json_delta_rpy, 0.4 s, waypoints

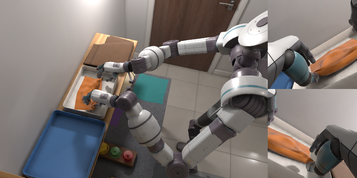R 758 75 394, 46 3 -89, 89 0 46, 32, tips 21 32 153, 29 85 154, 6 84 154. L 762 265 395, 46 -3 -89, -89 0 -46, 32, tips 22 -32 153, 30 -84 155, 6 -85 155. Base. Camera 420 898 1522, 10 -57 -82, -97 -23 4

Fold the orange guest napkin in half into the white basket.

{"right": {"position": {"x": -51.7, "y": 0.4, "z": 76.0}, "rotation": {"roll": -0.1, "pitch": 6.9, "yaw": 0.1}, "thumb": {"thumb_x": -0.3, "thumb_y": -0.7, "thumb_z": 0.4}, "index": {"index_x": 0.0, "index_y": 0.1, "index_z": 0.0}, "middle": {"middle_x": 0.0, "middle_y": 0.1, "middle_z": 0.0}}, "left": {"position": {"x": -51.6, "y": 0.5, "z": 76.5}, "rotation": {"roll": -0.2, "pitch": 6.6, "yaw": 0.1}, "thumb": {"thumb_x": -0.3, "thumb_y": 0.5, "thumb_z": 0.0}, "index": {"index_x": 0.0, "index_y": -0.3, "index_z": 0.1}, "middle": {"middle_x": 0.0, "middle_y": 0.1, "middle_z": 0.0}}, "base": {"forward": 0.0, "left": -0.1, "turn_left": 0.0}}
